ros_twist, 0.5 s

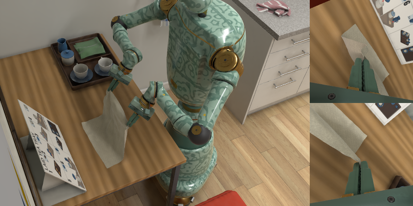R 437 -126 948, 57 0 -82, 69 -54 48, 2. L 443 117 950, 58 -1 -81, 58 -70 42, 2. Base. Camera 939 1129 2301, -36 -58 -73, -88 46 6

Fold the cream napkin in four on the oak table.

right_twist: {linear: {x: -0.144, y: 0.001, z: -0.141}, angular: {x: 0.01, y: 0.26, z: 0.00}}
right_gripper: {position: 0.005}
left_twist: {linear: {x: -0.143, y: 0.001, z: -0.142}, angular: {x: 0.01, y: 0.26, z: 0.00}}
left_gripper: {position: 0.005}
cmd_vel: {linear: {x: 0.000, y: 0.000}, angular: {z: 0.000}}
